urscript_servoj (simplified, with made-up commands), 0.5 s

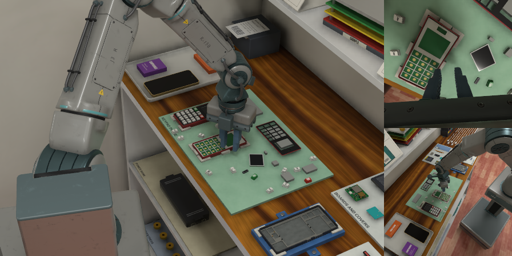R joints 28 43 -33 111 38 37 -48, 346 -380 48, 0 0 -100, -60 -80 0, 22. Torso joints 567. Base. Camera -818 -54 1094, 76 -15 -64, -19 -98 0
servoj([0.4800, 0.7507, -0.5735, 1.9404, 0.6618, 0.6449, -0.8381])
rq_move(204)
set_torso([0.567])
set_base([0.000, 0.000, 0.0000])

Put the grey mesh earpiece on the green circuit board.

servoj([0.8209, 0.6793, -0.3053, 1.9909, 0.3747, 0.5251, -1.7378])
